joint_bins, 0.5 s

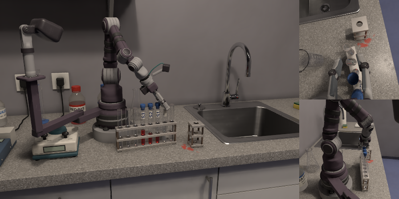R joints 53 2 27 141 -37 24 -58, 220 40 1069, 36 45 -82, 78 -63 0, 31. Camera 698 -779 1359, -53 80 -27, 83 55 0

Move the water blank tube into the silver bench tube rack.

146 88 88 90 46 199 175 135
